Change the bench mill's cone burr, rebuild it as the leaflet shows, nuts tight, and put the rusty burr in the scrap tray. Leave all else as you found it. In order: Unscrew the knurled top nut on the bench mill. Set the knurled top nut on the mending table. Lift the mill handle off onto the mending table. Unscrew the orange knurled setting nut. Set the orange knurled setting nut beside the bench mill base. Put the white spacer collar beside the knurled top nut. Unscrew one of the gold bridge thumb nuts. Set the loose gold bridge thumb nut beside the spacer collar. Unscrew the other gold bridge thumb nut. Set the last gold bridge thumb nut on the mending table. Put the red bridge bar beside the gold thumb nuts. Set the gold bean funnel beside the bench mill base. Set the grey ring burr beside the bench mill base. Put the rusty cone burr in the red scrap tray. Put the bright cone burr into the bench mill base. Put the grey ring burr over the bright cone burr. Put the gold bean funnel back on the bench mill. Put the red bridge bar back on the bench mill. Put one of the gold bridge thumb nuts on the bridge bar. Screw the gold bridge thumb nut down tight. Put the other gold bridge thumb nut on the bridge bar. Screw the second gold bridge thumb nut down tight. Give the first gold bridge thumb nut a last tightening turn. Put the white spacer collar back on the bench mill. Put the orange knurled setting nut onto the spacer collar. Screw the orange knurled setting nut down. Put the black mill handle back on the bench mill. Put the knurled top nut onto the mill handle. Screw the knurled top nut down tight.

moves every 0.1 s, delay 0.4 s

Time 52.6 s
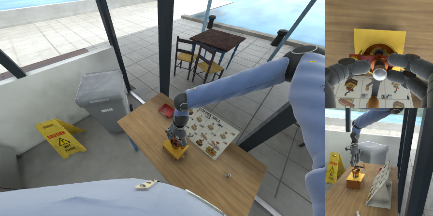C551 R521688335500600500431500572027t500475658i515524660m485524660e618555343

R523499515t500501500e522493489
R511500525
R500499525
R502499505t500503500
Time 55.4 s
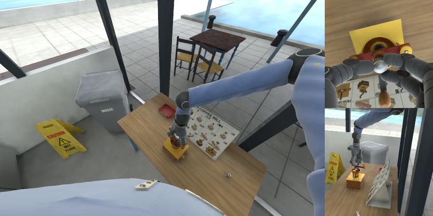C551 R525688337500600500447500585011t500482658i515516661m485514660e621557341

R499499499500450500500e498488501
R499499499501451500500
R499499499501451500500e495488502
R499499499501451500500
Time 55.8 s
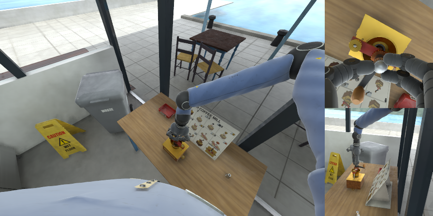C551 R525688338500600500404500529011t500482658i515516661m485514660e620552342

R499499499500450500500e494488502
R499499499500450500500
R499499499501450500500e493488502
R499499499501451500500
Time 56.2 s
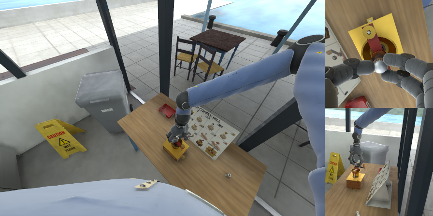C551 R525688338500600500409500459011t500482658i515516660m485514660e617548344

R499499499501451500500e493487502
R499499499501451500500
R499499499501450500500
R499499499501450500500e491486502
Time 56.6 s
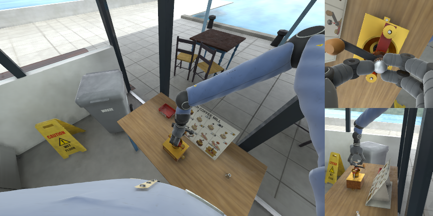C551 R525688338500600500459500409011t500482658i515516660m485514660e614542345

R499499499501450500500
R499499499501451500500
R499498499500451500500
R499499499500451500500e492488501
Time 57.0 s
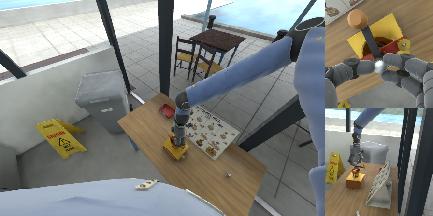C551 R525688338500600500530500405011t500482658i515516660m485514660e610537346

R499499499501454500500
R499496499501470500500
R499494500e509502497
R499495500
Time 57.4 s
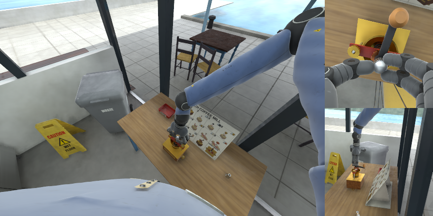C551 R524688338500600500585500448011t500482658i515516660m485514660e606532347

Rt500505498
R498498499500500500500t500504499i500494497m500495497
Rt500505499i500493497
R498497499i500494497
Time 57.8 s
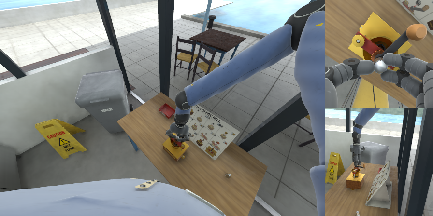C551 R525686338500600500598500481011t500482658i515516660m485514660e604528347

R498492500e511505497
R499486500e520510494
R499478499500502500500e516500493
R497474499500507500500
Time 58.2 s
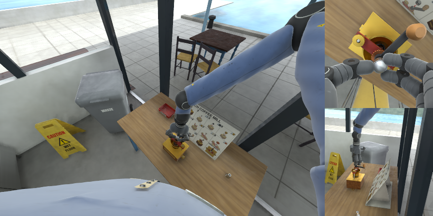C551 R524686338500600500598500481011t500482658i515516661m485514660e605529347

R491476502500521499500
R485484503499536499500
R478493504499544500500t500506498i500493496m500494496e491508505
R474500505499547500500e486514508
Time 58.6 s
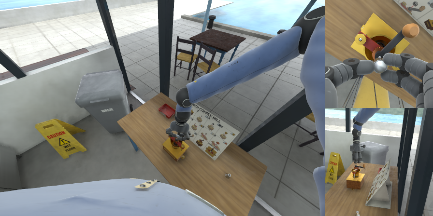C551 R524680338499600500598501478011t500482658i515516661m485514660e609530345

R470508506499547500500e479522511
R466515507500547499500e477530513
R464524507500548499500e472537514
R462531507500549500500e471543513
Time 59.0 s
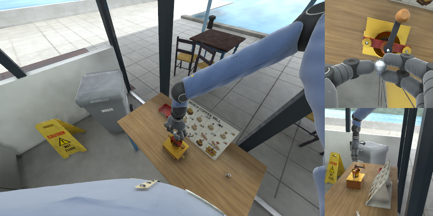C551 R518675339500600500574500433011t500482658i515516661m485514660e608529346

R462539508500549500500
R464547507500549500500
R469553506500548500500
R474555505501546500500e480563499
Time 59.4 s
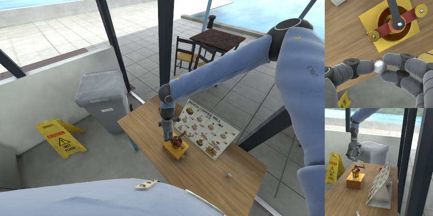C551 R504683343500600499514499401011t500482658i515516661m485514660e597540351

R479557503501534500500e481556497
R485556502501517500500e482547496
R490550502
R495545500
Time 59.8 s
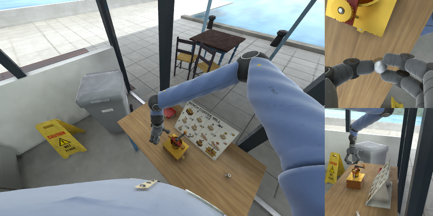C551 R491704346500600499446499416011t500482658i515516661m485514660e586565354

R498538500
R500530500
R500522499
R500515499
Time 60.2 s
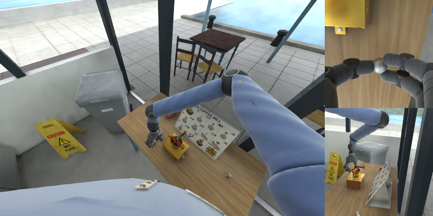C551 R485725347500600499428499430011t500482658i515516661m485514660e578583353

R499508499
hold
R499500499
hold
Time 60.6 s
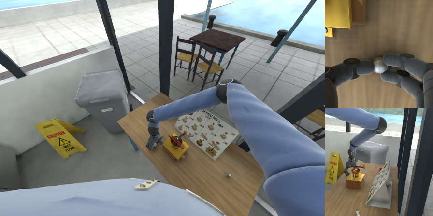C551 R485738347500600499429500430011t500482658i515516661m485514660e576593351

hold
Rt500503499i500496498m500497498
R499499500t500499500i500499500m500499500
Rt500498500i500501500m500501500
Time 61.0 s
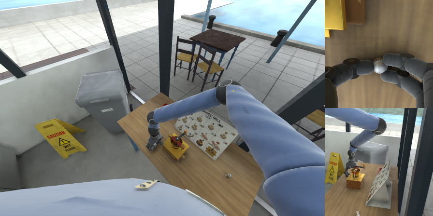C551 R485739347500600500429500430011t500482658i515516660m485514660e576595350

R499498499t500497500i500503500m500503500
Rt500497500i500504500m500505500
R499497499t500495500i500507500m500508500
R499493500t500497500e500493502
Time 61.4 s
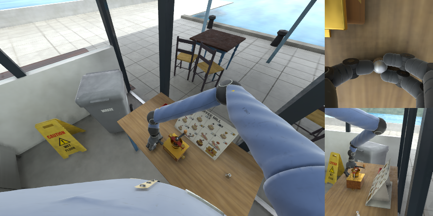C551 R485739348500600500429500430013t500480659i515516661m485514660e576595350

R500487500
R500477500
R500468499
R500457499500502500500
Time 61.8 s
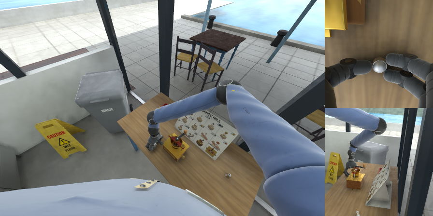C551 R485738347500600500429500430023t500476659i515522661m485521660e576595350

R501449499500504500500e509467506
R504442499500508499500e512462506
R507439498499513499500e516461504
R512438496499517499500e523463501
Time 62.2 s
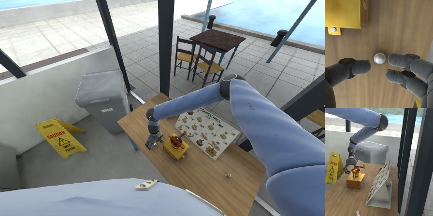C551 R485728347500600500428500430026t500475659i515524661m485523660e578589352

R516438495499519500500e527463498
R523441494499522500500e532464495
R530445493499525499500
R539453490499529499500
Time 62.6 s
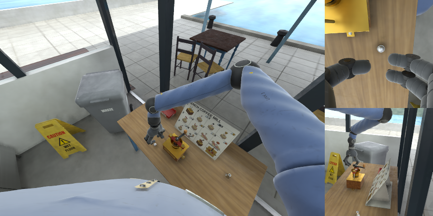C551 R488704347500600501419500441026t500475659i515524661m485523660e583574354

R546463488498533499500e552474483
R551479487498537499500
R550493488499538499500e545477479
R540507489499531500500e535489482
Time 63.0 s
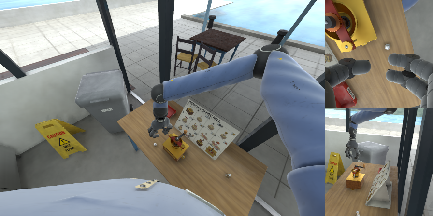C551 R498680344499600501404500471026t500475659i515524661m485523660e596558352

R528512492499522500500
R515514495499512499500
R507515497499504499500
R501507499
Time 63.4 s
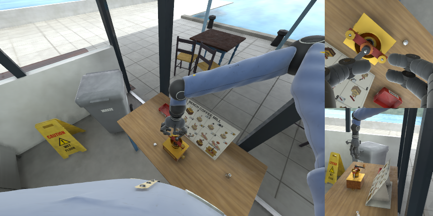C551 R519671339500600501402500522026t500475659i515524661m485523660e616547344

hold
hold
hold
R499510499500502500500
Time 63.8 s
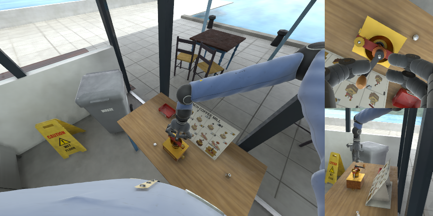C551 R525679338500600500407500536026t500475659i515524661m485523660e623552341

R499521499500505500500
R499527499500506500500
R498524500500506500500e500519499
R498518499501504500500
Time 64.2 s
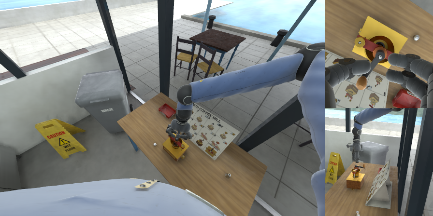C551 R525679338500600500407500536026t500475659i515524661m485523660e624552340

R498511499501503500500
R499505499
R499501499
hold
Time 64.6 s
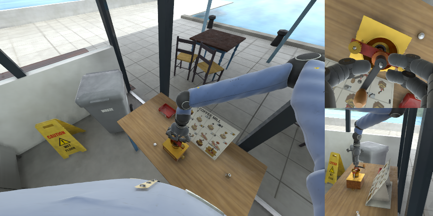C551 R525690338500600499410500544026t500475659i515524661m485523660e623561340

hold
Rt500506500i500495499m500496500
Rt500507500i500494499m500495500
Rm500495500
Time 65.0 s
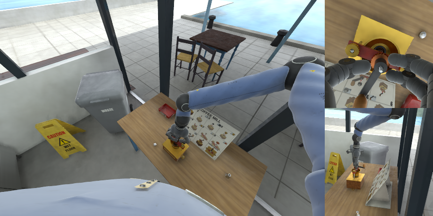C551 R525693337500600500411500545026t500475659i515524661m485523660e623563340

Rt500503500i500495500m500495500
Rt500502500i500495500m500495500
Rt500497500i500495500m500495500
Rt500499500i500499500m500499500
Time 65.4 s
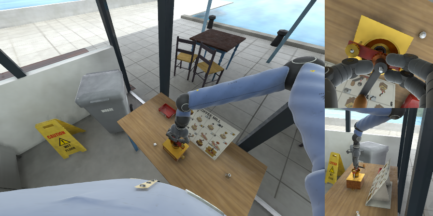C551 R525693337500600500411500545017t500481659i515520660m485520660e623563340

Rt500503498i500498499m500499499
Rt500507496i500496497m500496497
Rt500508495i500494496m500494496
Rt500506497m500494497
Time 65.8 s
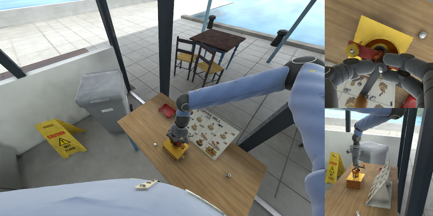C551 R525693337500600500411500545012t500481659i515516660m485515660e623563340

Rt500507497i500493496m500493497
Rt500505498i500494497m500494498
Rt500504499i500495498m500495499
Rm500495498
